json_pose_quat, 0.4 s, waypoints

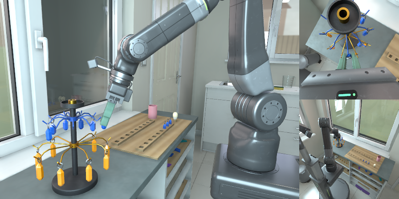R 482 205 196, 30 18 -94, 52 -85 0, 16. Base. Camera 153 710 381, 34 -92 -19, -93 -36 3
{"arm": {"position": [0.482, 0.205, 0.196], "rotation": [0.046, -0.948, -0.267, -0.169], "gripper": 0.016}, "base": [0.000, 0.000, 0.000]}

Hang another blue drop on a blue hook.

{"arm": {"position": [0.494, 0.212, 0.181], "rotation": [0.049, -0.948, -0.266, -0.167], "gripper": 0.032}}
